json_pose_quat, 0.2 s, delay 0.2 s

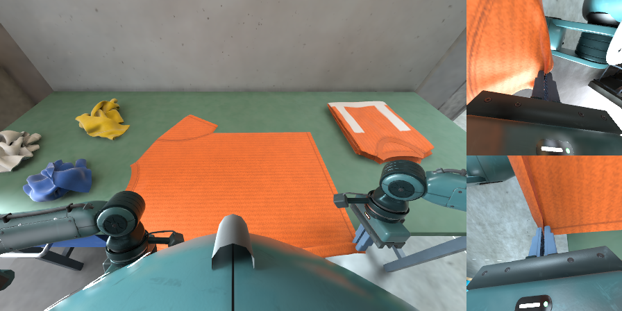R 248 -318 826, -26 0 -96, 96 -1 -26, 4. L 137 193 831, -53 0 -85, -85 0 53, 3. Base. Head 0 48. Camera 108 0 1312, 67 0 -74, 0 -100 0
{"right": {"position": [0.248, -0.318, 0.826], "rotation": [0.094, -0.705, -0.697, 0.094], "gripper": 0.004}, "left": {"position": [0.137, 0.193, 0.831], "rotation": [0.196, 0.681, -0.678, -0.196], "gripper": 0.003}, "base": [0.000, 0.000, 0.000], "head": [-0.001, 0.838]}

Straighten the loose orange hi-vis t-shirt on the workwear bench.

{"right": {"position": [0.247, -0.318, 0.826], "rotation": [0.095, -0.705, -0.696, 0.096], "gripper": 0.000}, "left": {"position": [0.136, 0.194, 0.831], "rotation": [0.197, 0.680, -0.678, -0.198], "gripper": 0.001}}
